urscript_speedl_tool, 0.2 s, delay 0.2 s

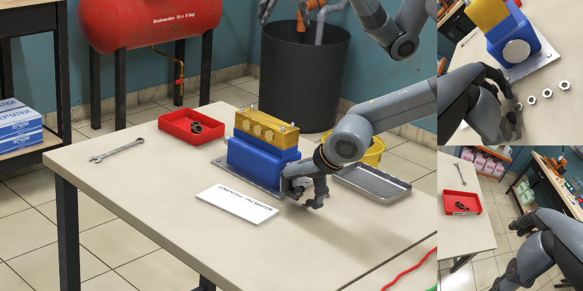R 207 525 1915, 0 100 0, -100 0 3, 96, tips 17 -13 122, 29 106 123, 6 107 125, -18 107 121. L 220 774 1366, 1 100 1, 79 -1 -61, 10, tips 18 -27 107, 26 -65 109, 6 -44 75, -13 -41 67. Base. Camera 787, 2 43 90, 100 -5 0

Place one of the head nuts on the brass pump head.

speedl(in_tool([0.000, 0.000, 0.000, 0.00, 0.00, 0.00]), a=5) # right
rq_move(0) # right
set_thumb([0.000, 0.000, 0.000]) # right
set_index([0.000, 0.000, 0.000]) # right
set_middle([0.000, 0.000, 0.000]) # right
set_ring([0.000, 0.000, 0.000]) # right
speedl(in_tool([0.015, -0.001, 0.015, 0.00, 0.00, 0.17]), a=5) # left
rq_move(227) # left
set_thumb([0.000, 0.000, 0.000]) # left
set_index([0.000, 0.000, 0.000]) # left
set_middle([0.000, 0.000, 0.000]) # left
set_ring([0.000, 0.000, 0.000]) # left
set_base([0.000, 0.000, 0.00])
